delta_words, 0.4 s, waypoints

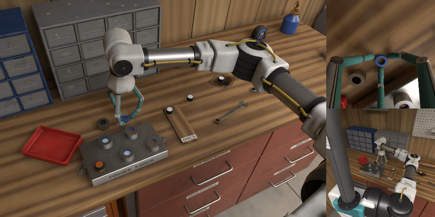R -106 713 641, 0 100 0, 76 0 -65, 37, tips 0 -24 199, 23 13 199, -21 13 199. Camera 725, 3 72 69, 100 -4 0

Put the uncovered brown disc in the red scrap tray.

R left 1 up 22 near 2 close 1t500500500i498499500m501499500
